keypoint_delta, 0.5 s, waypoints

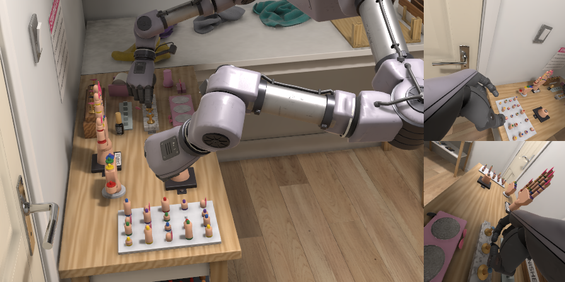R -232 901 1917, 0 100 0, -17 0 -99, 1, tips 16 34 108, 22 55 109, 5 45 63, -12 43 55, -28 40 51. L -101 639 1139, 8 69 72, 99 -16 4, 24, tips 15 -20 125, 23 -73 125, 5 -43 74, -11 -40 66, -27 -38 59. Base. Camera 949, -2 47 88, 100 5 0

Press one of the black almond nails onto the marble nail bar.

R502504501500501504498501495t500499500i500501500m500500500r500500500l500500500 L500500500495500500504499500t500500500i500500500m500500499r500500500l500500500 B500500500
